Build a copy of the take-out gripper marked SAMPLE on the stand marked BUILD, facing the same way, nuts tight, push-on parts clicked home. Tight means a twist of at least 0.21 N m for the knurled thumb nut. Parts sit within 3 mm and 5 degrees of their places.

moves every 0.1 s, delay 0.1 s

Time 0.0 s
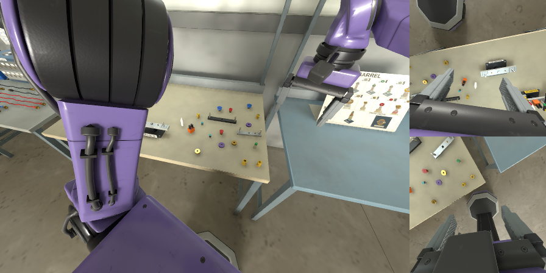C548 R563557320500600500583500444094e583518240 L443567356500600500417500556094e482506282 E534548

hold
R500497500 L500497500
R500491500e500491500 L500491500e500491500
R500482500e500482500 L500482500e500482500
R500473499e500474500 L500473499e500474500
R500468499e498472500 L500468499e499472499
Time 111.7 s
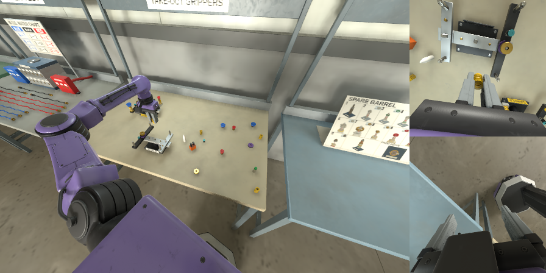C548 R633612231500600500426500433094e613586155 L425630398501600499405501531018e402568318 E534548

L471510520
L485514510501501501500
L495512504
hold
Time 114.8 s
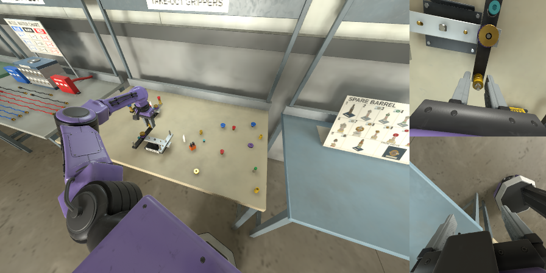C548 R633612231500600500426500433094e613586155 L417647403500600500405500532031e407569323 E534548

L500498500
L500493500
L500484500
L502469499
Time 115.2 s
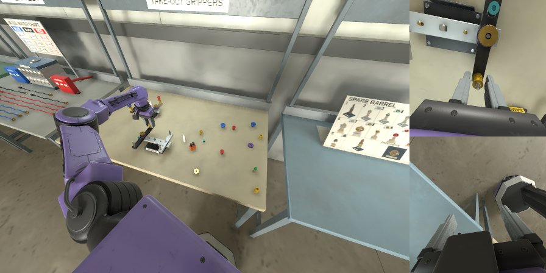C548 R633612231500600500426500433094e613586155 L417645403500600500405500532031e406568322 E534548

L507459495500500500509
L522462486
L537474475
L549489468
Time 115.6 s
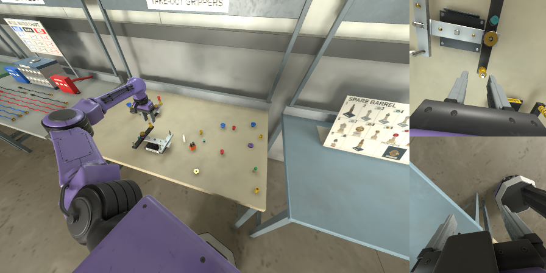C548 R633612231500600500426500433094e613586155 L423633399500600500405500532040e402569318 E534548

L554498465
L556504464
L556505463
L556506463
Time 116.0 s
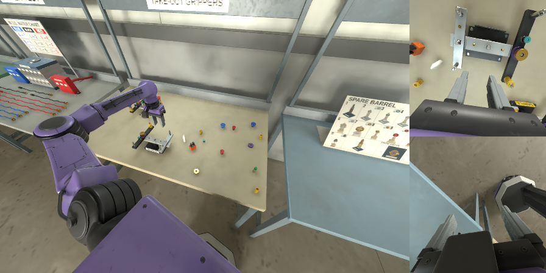C548 R633612231500600500426500433094e613586155 L442633387499600501405499532040e399571315 E534548

L556506463
L557508463
L556509462
L556510462e514488514
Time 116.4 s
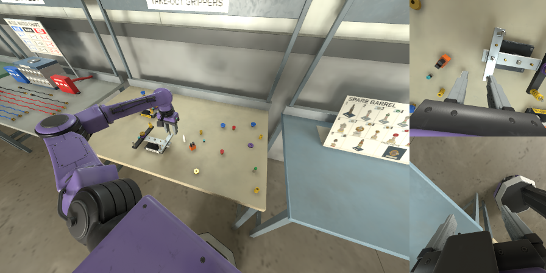C548 R633612231500600500426500433094e613586155 L461635375499600501405499532040e401569317 E534548

L556510463e519486517
L556511463e523484519
L556511463e530482522
L556511463
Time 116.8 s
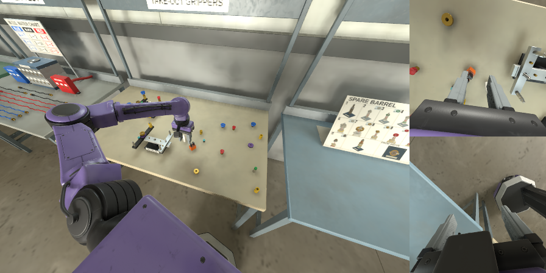C548 R633612231500600500426500433094e613586155 L480638363499600501405499532040e409563324 E534548

L556511462
L556511462
L556511462e548485521
L556511462e552489519
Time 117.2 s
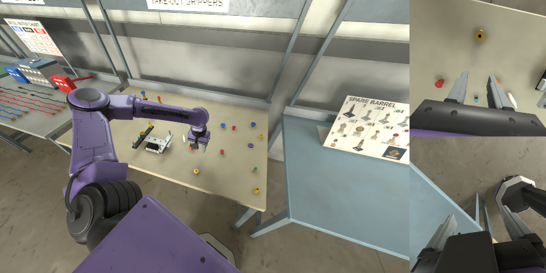C548 R633612231500600500426500433094e613586155 L500642350499600501405499532040e424556332 E534548

L556511463e555491516
L556511463e558493513
L556511463e560495510
L556511462e561498506
